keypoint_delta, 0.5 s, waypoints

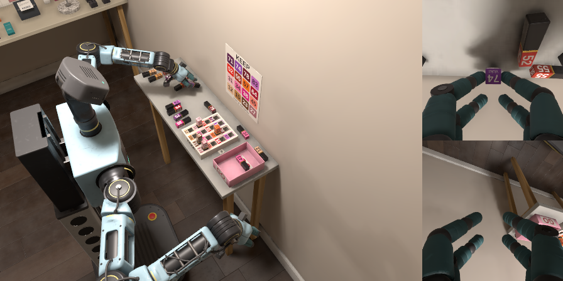R 60 1042 472, 28 88 37, -80 0 60, 27, tips 19 -22 131, 19 21 131, -19 21 131, -19 -21 131. L -144 1165 1304, 49 81 33, -55 0 83, 18, tips 19 18 131, 19 -16 131, -19 -15 131, -19 17 131. Base. Camera 1228, -3 78 62, 100 4 0

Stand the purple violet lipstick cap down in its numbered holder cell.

R500500500504500497497500502t500500500i500500500m500500500r500500500 L554418420495506490490507497t500500500i500502499m500500500r500500500
